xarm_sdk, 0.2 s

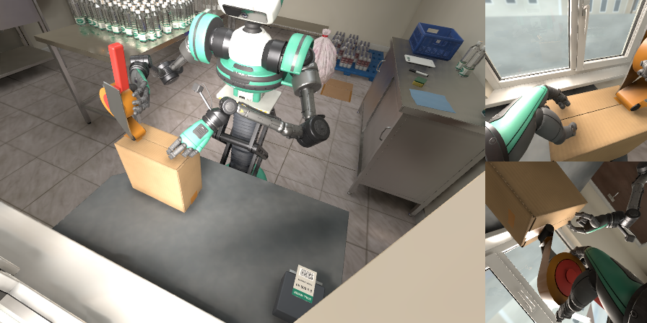R 517 -240 369, 100 -6 6, 7 95 -29, 96, tips 1 -13 120, 21 108 121, 3 106 123, -15 100 120, -32 88 109. L 529 -34 261, 10 -58 -81, -99 -3 -10, 38, tips 18 -24 123, 23 -77 125, 8 -78 124, -9 -41 63, -21 -39 57. Base. Camera 970 352 792, -66 -23 -72, -40 91 8
right.set_servo_cartesian([516.8, -239.6, 368.8, -78.9, 72.8, -82.6])
right.set_gripper_position(850)
right.move_thumb(0.9, -13.1, 120.4)
right.move_index(21.1, 108.4, 121.3)
right.move_middle(3.5, 106.2, 122.7)
right.move_ring(-15.0, 100.4, 120.1)
right.move_little(-31.5, 88.3, 109.0)
left.set_servo_cartesian([529.4, -34.0, 260.8, -172.7, -35.1, -92.6])
left.set_gripper_position(336)
left.move_thumb(17.9, -24.5, 122.9)
left.move_index(23.2, -76.9, 125.3)
left.move_middle(7.8, -77.9, 124.3)
left.move_ring(-9.5, -40.7, 63.4)
left.move_little(-21.1, -39.2, 57.4)
base.move(0.0, 0.0, 0.0)

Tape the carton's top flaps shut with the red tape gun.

right.set_servo_cartesian([519.2, -195.2, 371.5, -82.3, 65.3, -85.8])
right.set_gripper_position(800)
right.move_thumb(-2.3, 25.4, 123.5)
right.move_index(20.0, 100.4, 123.8)
right.move_middle(3.6, 94.4, 123.6)
right.move_ring(-12.8, 89.1, 121.1)
right.move_little(-26.3, 80.1, 110.3)
left.set_servo_cartesian([529.1, -34.1, 250.1, -174.4, -34.7, -91.5])
left.set_gripper_position(398)
left.move_thumb(14.8, -17.8, 123.9)
left.move_index(23.1, -76.3, 125.3)
left.move_middle(6.7, -76.9, 125.3)
left.move_ring(-9.5, -40.7, 64.4)
left.move_little(-21.5, -39.5, 57.7)
